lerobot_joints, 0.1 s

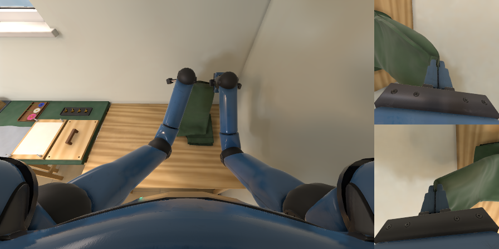R joints -6 29 105 -2 -86 -86, 702 -154 1247, 73 5 -68, -68 0 -73, 6. L joints -24 37 90 -16 -82 -76, 723 -3 1251, 74 -3 -68, 67 -8 74, 6. Torso joints 842. Base. Head 0 57. Camera 101 0 1755, 54 0 -84, 0 -100 0
{"right_j1.pos": -6.3, "right_j2.pos": 28.6, "right_j3.pos": 105.2, "right_j4.pos": -1.7, "right_j5.pos": -86.5, "right_j6.pos": -85.5, "right_grip.pos": 7, "left_j1.pos": -24.0, "left_j2.pos": 37.0, "left_j3.pos": 90.3, "left_j4.pos": -16.0, "left_j5.pos": -82.3, "left_j6.pos": -75.9, "left_grip.pos": 7, "t1.pos": 842.4, "forward.pos": 0.0, "left.pos": 0.0, "turn_left.pos": 0.0, "pan.pos": 0.1, "tilt.pos": 57.4}

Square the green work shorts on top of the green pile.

{"right_j1.pos": -6.2, "right_j2.pos": 29.3, "right_j3.pos": 103.9, "right_j4.pos": -2.3, "right_j5.pos": -86.5, "right_j6.pos": -86.2, "right_grip.pos": 4, "left_j1.pos": -23.6, "left_j2.pos": 37.7, "left_j3.pos": 88.6, "left_j4.pos": -14.9, "left_j5.pos": -81.5, "left_j6.pos": -75.2, "left_grip.pos": 4, "t1.pos": 842.5, "forward.pos": 0.2, "left.pos": 0.0, "turn_left.pos": 0.0, "pan.pos": 0.2, "tilt.pos": 57.3}
